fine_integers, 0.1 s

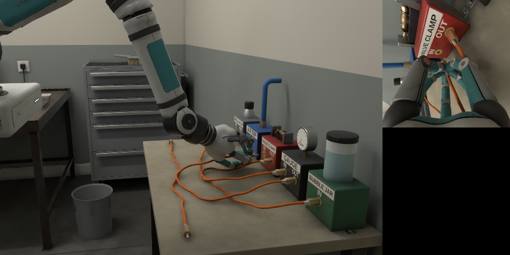R 748 25 43, 82 28 -51, -58 41 -70, 7, tips 0 -12 141, 11 -4 143, 7 8 143, -8 8 142, -11 -5 143. Base. Camera 410 -897 384, 18 95 -26, 98 -19 0
74840,2507,4272,-12742,17013,-3736,691,0,-1227,14075,1088,-398,14285,698,830,14257,-782,810,14245,-1114,-497,14301,0,0,0

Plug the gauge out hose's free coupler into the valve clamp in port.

75032,2529,4272,-12658,17010,-3852,2368,0,794,12487,-2392,799,10871,-1484,-2124,10780,1529,-2056,10843,2369,829,10800,17,-1,-1
